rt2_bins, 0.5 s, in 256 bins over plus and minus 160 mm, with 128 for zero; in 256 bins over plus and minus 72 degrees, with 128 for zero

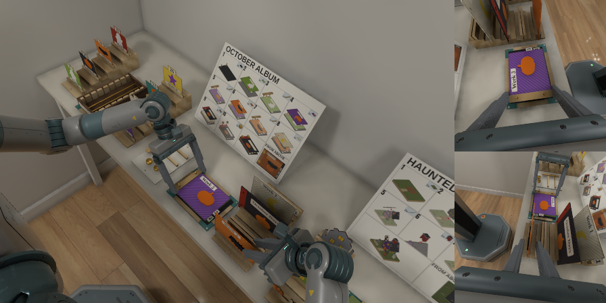R 490 -259 107, 0 62 -79, 100 0 0, 30. L 543 56 32, 0 -47 -88, -100 0 0, 109. Base. Camera 170 -423 922, 47 41 -78, 70 -71 5

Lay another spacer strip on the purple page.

0 128 128 128 128 127 128 244 128 128 128 128 128 127 13 128 128 128
